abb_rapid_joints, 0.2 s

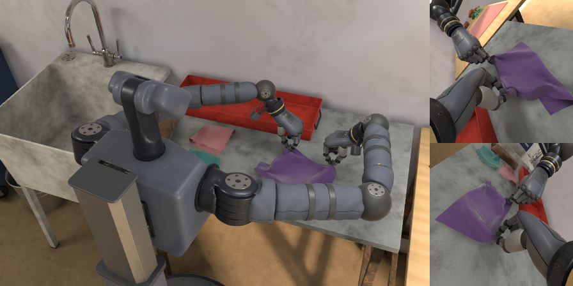R joints 76 64 -79 79 120 -74 -76, 536 -347 60, 4 0 -100, 9 100 0, 0, tips 17 41 123, 21 54 125, 7 45 63, -10 43 56, -22 42 51. L joints 80 -5 -82 57 98 -61 -41, 543 -187 59, 3 0 -100, 9 100 0, 0, tips 16 -40 123, 17 -55 124, 7 -45 63, -10 -43 56, -22 -42 51. Torso joints 607. Base. Camera -539 -555 1141, 62 38 -68, 48 -88 -6
T_ROB_R: MoveAbsJ [76.3,63.7,-79.2,79.1,119.5,-74.4,-76.4], vmax, fine, tool0;
T_ROB_R: g_MoveTo 0.0;
T_ROB_R: Set_thumb [16.7,40.7,123.1];
T_ROB_R: Set_index [20.6,54.4,124.9];
T_ROB_R: Set_middle [6.7,45.1,62.6];
T_ROB_R: Set_ring [-10.2,42.9,56.1];
T_ROB_R: Set_little [-22.0,41.7,50.8];
T_ROB_L: MoveAbsJ [79.6,-4.9,-82.0,56.7,98.0,-60.8,-40.6], vmax, fine, tool0;
T_ROB_L: g_MoveTo 0.0;
T_ROB_L: Set_thumb [16.2,-40.3,122.8];
T_ROB_L: Set_index [17.3,-55.1,123.6];
T_ROB_L: Set_middle [6.8,-45.0,62.6];
T_ROB_L: Set_ring [-10.0,-42.6,55.9];
T_ROB_L: Set_little [-21.8,-41.8,51.0];
Set_torso [606.5];
Set_base [0.0,0.0,0.0];

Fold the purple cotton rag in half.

T_ROB_R: MoveAbsJ [79.6,65.3,-80.7,81.8,120.2,-73.5,-76.2], vmax, fine, tool0;
T_ROB_R: Set_thumb [17.2,56.0,117.2];
T_ROB_R: Set_index [19.5,38.7,117.4];
T_ROB_R: Set_middle [6.7,45.1,62.5];
T_ROB_R: Set_ring [-10.7,42.4,55.7];
T_ROB_R: Set_little [-21.6,41.7,50.8];
T_ROB_L: MoveAbsJ [83.5,-2.6,-85.0,61.6,99.3,-58.1,-37.4], vmax, fine, tool0;
T_ROB_L: Set_thumb [17.3,-54.4,116.7];
T_ROB_L: Set_index [19.2,-41.1,117.7];
T_ROB_L: Set_middle [6.8,-44.5,62.8];
T_ROB_L: Set_ring [-10.5,-42.1,56.5];
T_ROB_L: Set_little [-21.5,-41.8,51.0];
Set_torso [605.5];
Set_base [-0.1,0.0,0.0];
